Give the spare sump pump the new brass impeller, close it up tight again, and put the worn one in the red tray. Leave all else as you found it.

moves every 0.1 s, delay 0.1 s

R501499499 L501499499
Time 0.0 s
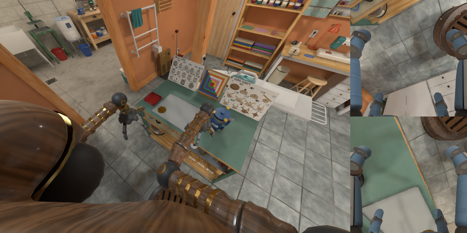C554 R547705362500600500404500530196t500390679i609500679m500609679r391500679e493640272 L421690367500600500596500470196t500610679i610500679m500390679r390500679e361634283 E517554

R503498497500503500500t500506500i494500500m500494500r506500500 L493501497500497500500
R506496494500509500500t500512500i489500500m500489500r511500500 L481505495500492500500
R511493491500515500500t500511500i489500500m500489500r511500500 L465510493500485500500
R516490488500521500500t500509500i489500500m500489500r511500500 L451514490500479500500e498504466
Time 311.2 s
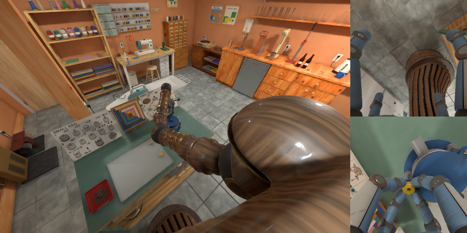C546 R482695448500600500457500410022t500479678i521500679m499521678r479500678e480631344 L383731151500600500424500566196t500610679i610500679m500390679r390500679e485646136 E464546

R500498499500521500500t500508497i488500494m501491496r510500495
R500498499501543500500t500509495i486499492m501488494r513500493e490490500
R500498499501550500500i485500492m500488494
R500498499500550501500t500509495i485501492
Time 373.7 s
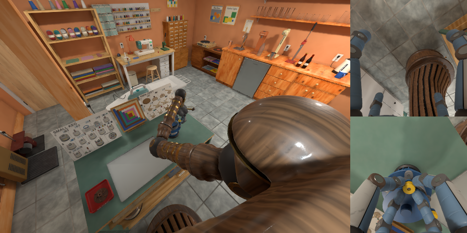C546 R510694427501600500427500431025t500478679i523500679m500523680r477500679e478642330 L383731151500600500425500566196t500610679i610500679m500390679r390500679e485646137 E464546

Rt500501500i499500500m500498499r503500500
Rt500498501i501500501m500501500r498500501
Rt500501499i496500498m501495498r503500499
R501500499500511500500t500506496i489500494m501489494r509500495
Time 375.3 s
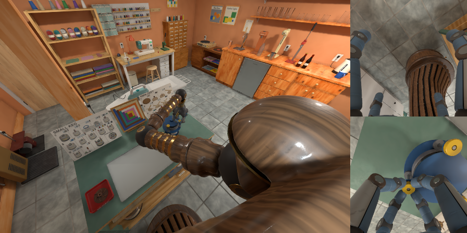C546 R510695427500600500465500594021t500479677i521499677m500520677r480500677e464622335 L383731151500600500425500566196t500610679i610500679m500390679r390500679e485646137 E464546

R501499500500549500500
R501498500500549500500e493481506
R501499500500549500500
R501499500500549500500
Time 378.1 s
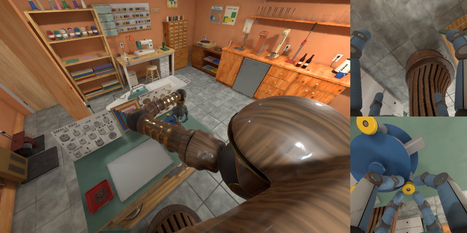C546 R510695427500600500597500474035t500473678i527501678m500528678r473499678e457600341 L383731151500600500425500566196t500610679i610500679m500390679r390500679e485646137 E464546

R501500499500451500500e503514496
R501500500500451500500
R501499500500451500500i501500500
R501500499500451500500e504514497
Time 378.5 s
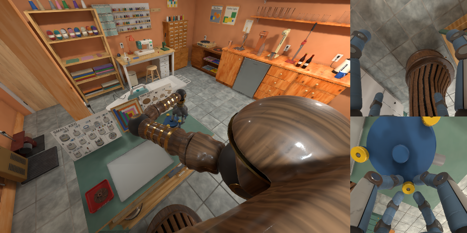C546 R510695427500600500588500547038t500471679i528500679m500529679r472499679e458606339 L383731151500600500424500566196t500610679i610500679m500390679r390500679e485646137 E464546

R501500500500452501500
R502500500500452501500
R502499499500451500500e506516496
R501499499500451500500
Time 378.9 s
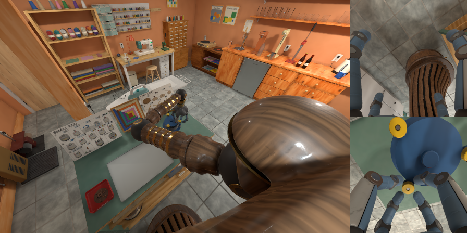C546 R510695427500600500533500594038t500471679i529500679m500529679r472499679e460613337 L383731151500600500424500566196t500610679i610500679m500390679r390500679e485646137 E464546

R501500500500452500500e507516496
R501500499500451500500
R501500499500450500500e509517496
R501500500500450500500
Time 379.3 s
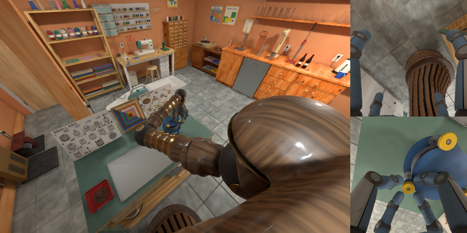C546 R510695427501600500459500591038t500471679i529500679m500529679r472499679e463621335 L383731151500600500424500566196t500610679i610500679m500390679r390500679e485646137 E464546

R501500500500449500500
R502500499500449501500e512519497
R502500499500449501500
R501499500500449500500e514518497
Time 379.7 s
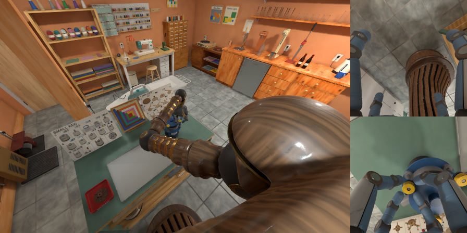C546 R510695427500600500407500536038t500471679i529500679m500529679r472499679e468629332 L383731151500600500425500566196t500610679i610500679m500390679r390500679e485646137 E464546

R501500500500449500500
R501500499500449501500m500499500e515517497
R501500499500449501500t500506500i494500500m500493500r505501500
R501499500500449500500t500512500i489500500m500489500r511501500e517517497
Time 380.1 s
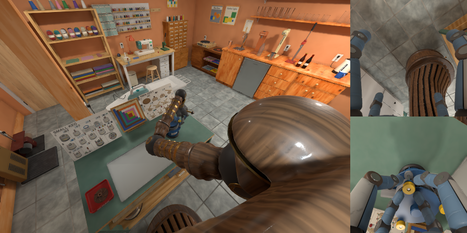C546 R510695427500600500408500460037t500471679i529500679m500528679r472499679e474638331 L383731151500600500424500566196t500610679i610500679m500390679r390500679e485646137 E464546

R502500499500461500500t500503499i496500499m500496498r504500499
R501500499500482501500t500506497i491500496m500490495r510500496
Rt500507495i488500493m501486492r512500493
Rm501487494
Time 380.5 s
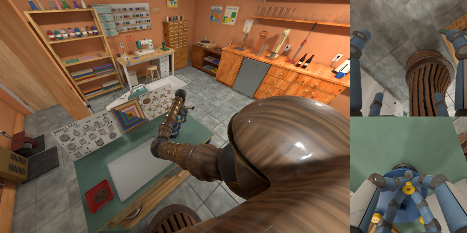C546 R510695427500600500436500423023t500479678i522500678m499521678r479499678e480643330 L383731151500600500424500566196t500610679i610500679m500390679r390500679e485646137 E464546

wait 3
R501497499m500488494
hold
Rt500508496i488501493m500487493r512500493
hold
Ri488501494
R501497499500503500500m500486493
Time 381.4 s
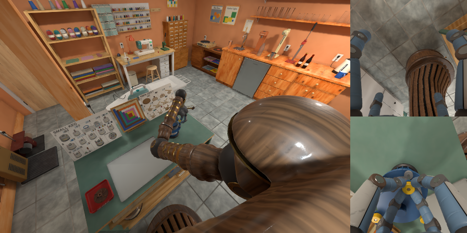C546 R510695427500600500435500424021t500480677i521500677m499520678r480499678e480643329 L383731151500600500424500566196t500610679i610500679m500390679r390500679e485646137 E464546

R501497499500521500500e491491502
R501498499500541500500
R501497499500550500500e482481504
R501497499500551499500
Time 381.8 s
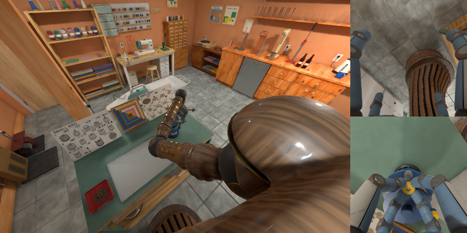C546 R510695427500600500415499448021t500480677i521499678m500520678r480500677e477640330 L383731151500600500424500566196t500610679i610500679m500390679r390500679e485646137 E464546

R501498499500551499500e483479504
R501498499500551500500
R501497499500551500500e485479506
R501497500500551499500
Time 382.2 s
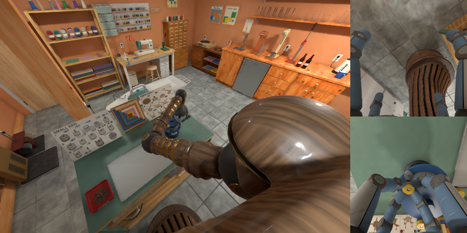C546 R510696427500600500403500524021t500480677i521499678m500520678r480500677e470632332 L383731151500600500424500566196t500610679i610500679m500390679r390500679e485646137 E464546

R501498500500551499500e488479506
R501498499500551500500i487503493m498486492r512499494
R501498499500551500500
R501498500500550500500e491480506
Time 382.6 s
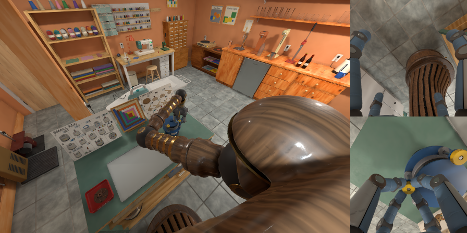C546 R510695427500600500448500585021t500480678i521499678m500520678r480500677e464623334 L383731151500600500424500566196t500610679i610500679m500390679r390500679e485646137 E464546

R501497500500549500500
R501497499500549500500
R501498499500549499500e493482506
R501498500500549500500
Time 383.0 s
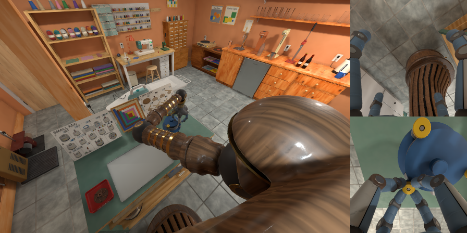C546 R510695427500600500521500598021t500479678i521500678m499520678r480499678e461615336 L383731151500600500424500566196t500610679i610500679m500390679r390500679e485646137 E464546

R501497499500548500500
R501497499500548500500e496483506
R501498500500549500500
R501498500500549500500
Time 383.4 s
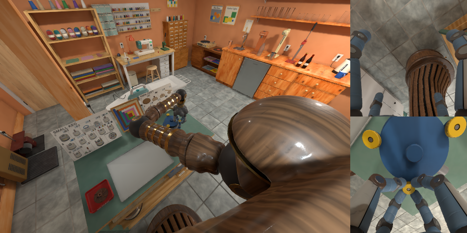C546 R510695427500600500581500558021t500479678i521500677m499520678r480499678e458607339 L383731151500600500424500566196t500610679i610500679m500390679r390500679e485646137 E464546

R501498499500549500500e497484505
R501498499500549500500
R501498499500549500500
R501497500500549500500e498487504
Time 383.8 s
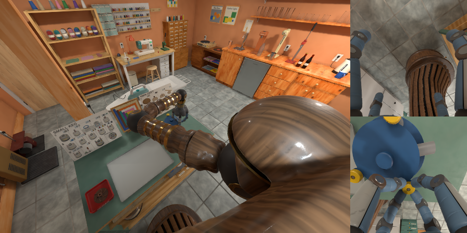C546 R510695427499600500599500487021t500479678i520500677m499520678r480499678e457601341 L383731151500600500424500566196t500610679i610500679m500390679r390500679e485646137 E464546

R501498499500549499500
R501498499500548499500i488502494e499487504
R501498500500547500500
R501498500500547500500t500507497i490502495m500488494r510500495
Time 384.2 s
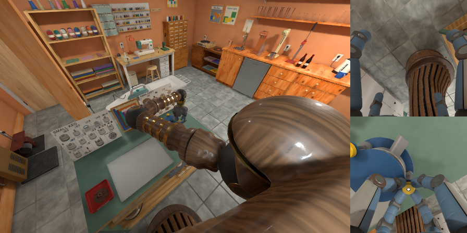C546 R510695427500600500564500423021t500479678i520500677m499520678r480499678e457596343 L383731151500600500424500566196t500610679i610500679m500390679r390500679e485646137 E464546

R501497499500547500500t500503499i496501498m500495498r504500498e499490503
R501498499500547500500t500499500i501500500m500500499r500499500
R501498499500525500500t500499500i501500500m500501500r499500500
R501498500500487500500t500498500i502500500m500501500r498500500e500499500
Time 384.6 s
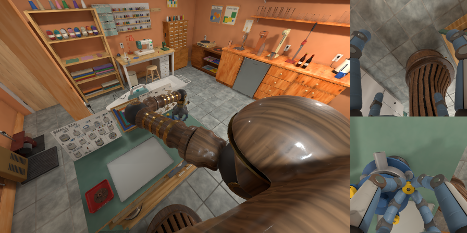C546 R510695427500600500497500400023t500479678i521499678m499521678r479499678e457592345 L383731151500600500425500566196t500610679i610500679m500390679r390500679e485646137 E464546

R501499500500462500500t500498499i502500499m500502499r498500499
R501499499500454500500t500496499i504500499m500504499r496500499
R501500499500453500500e500511496
R501500499500453500500t500498500m501504500r497500500
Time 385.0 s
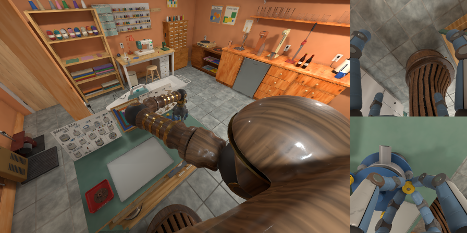C546 R510695427500600500537500407029t500476677i524500677m499524678r476499678e457594344 L383731151500600500424500566196t500610679i610500679m500390679r390500679e485646137 E464546

R501500500500453500500t500498501i502500501m501503501r498501501
R501500500500453501500t500498501i502500501r498501501e502510497
R501500499500452501500t500498501
R501499499500451500500i502500501m500501501e502511497
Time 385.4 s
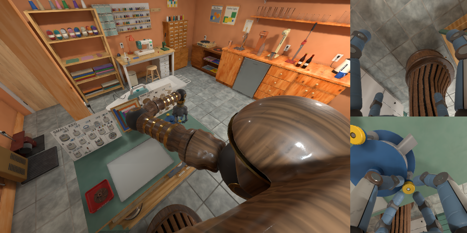C546 R510695427500600500589500455035t500473678i527500678m500528678r473500678e457599342 L383731151500600500424500566196t500610679i610500679m500390679r390500679e485646137 E464546

R502500499500451500500
R501499500500451501500
R501500499500451500500e503513497
R501500500500452500500
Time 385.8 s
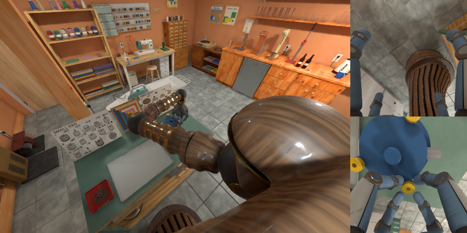C546 R510695427500600500596500528037t500472678i528500678m500529679r472500678e458605340 L383731151500600500424500566196t500610679i610500679m500390679r390500679e485646137 E464546

R501500500500452501500
R501500499500451501500e505515496
R501499499500451500500
R501499500500452500500
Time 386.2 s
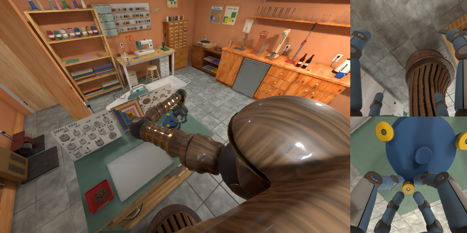C546 R510695427500600500551500586037t500472678i528500678m500529679r472500678e459611338 L383731151500600500424500566196t500610679i610500679m500390679r390500679e485646137 E464546

R502500499500452500500e506516496
R501500499500451500500
R501500500500451500500e508516496
R501500500500451501500
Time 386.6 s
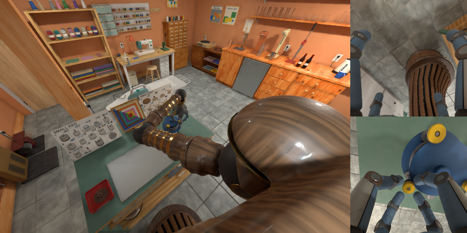C546 R510695427501600500479500598037t500472678i528500678m500529679r472500678e462619335 L383731151500600500425500566196t500610679i610500679m500390679r390500679e485646137 E464546

R501499500500451501500
R502500499500450500500e510518496
R502500499500450500500
R501500499500450500500
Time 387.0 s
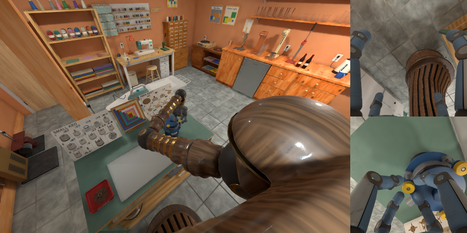C546 R510695427500600500418500557037t500472678i528500678m500529679r472500678e466627333 L383731151500600500425500566196t500610679i610500679m500390679r390500679e485646137 E464546

R501500499500449500500e514519496
R501500500500449501500
R501499500500449501500t500501501i499500501m500497500r501500501e515517498
R501500499500449500500t500507501i493500501m500492500r507500501
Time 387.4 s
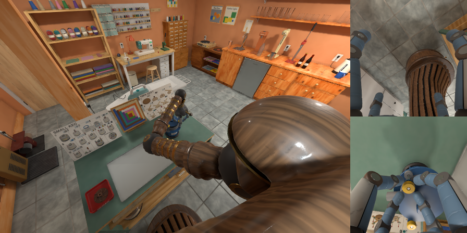C546 R510695427500600500402500483037t500472678i528500678m500529679r472500678e472636331 L383731151500600500424500566196t500610679i610500679m500390679r390500679e485646137 E464546

R501499499500450501500t500509500i491500500m500492500r508500500e516517497
R502500499500467501500t500504498i493500497m500494497r506500497
R501500500500488501500t500507496i489500494m500488494r511500494
R500499500500498500500t500510495i486500493m501484492r515500492
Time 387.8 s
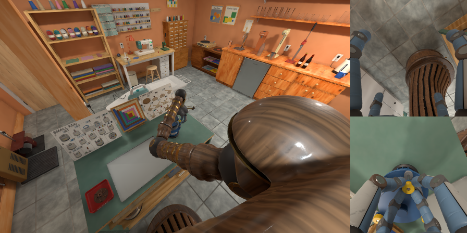C546 R510695427500600500434500425024t500478679i522500679m499522679r478500679e479642330 L383731151500600500424500566196t500610679i610500679m500390679r390500679e485646137 E464546

Rt500507497i491500496m501489496r510500496
R501498499501502500500i491501496m500490495
R501499499501517500500t500508496i488501494m499487493r512500494
R501499500500537500500m499486493e486485503
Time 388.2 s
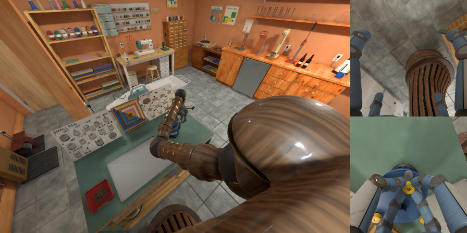C546 R510695427500600500435500424022t500479678i521499678m500521678r479500678e479642330 L383731151500600500424500566196t500610679i610500679m500390679r390500679e485646137 E464546

R501499500500548500500t500510495i485501492m499485492r515499492
R501499499500551500500t500511494i483502491m499482490r516499491e483480505
R501498499500551500500t500512493i481502489m498481489r518498490
R501499499500551500500e485479505
